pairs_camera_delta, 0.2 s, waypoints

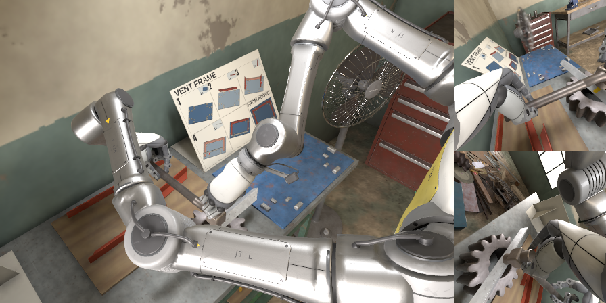R -27 137 795, -32 47 82, -66 51 -55, 13, tips 15 29 134, 17 70 135, 7 47 77, -11 44 69. L -181 56 908, 19 83 53, -66 51 -56, 6, tips 16 -35 134, 17 -65 135, 7 -48 67, -11 -47 60. Base. Camera 834, 0 -73 -68

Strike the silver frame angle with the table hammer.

R: position x=+0 y=-1 z=-1 grip=-13 thumb thumb_x=+4 thumb_y=+39 thumb_z=-17 index index_x=+7 index_y=-40 index_z=-20 middle middle_x=+0 middle_y=+0 middle_z=-3 ring ring_x=+0 ring_y=+0 ring_z=-3 | L: position x=+0 y=-1 z=+0 rotation rx=-0.1 ry=+0.0 rz=+0.0 grip=-6 thumb thumb_x=+2 thumb_y=-39 thumb_z=-19 index index_x=+8 index_y=+38 index_z=-21 middle middle_x=+0 middle_y=+0 middle_z=+0 ring ring_x=+0 ring_y=+0 ring_z=+0 | base forward=+0 left=+0 turn_left=+0.0
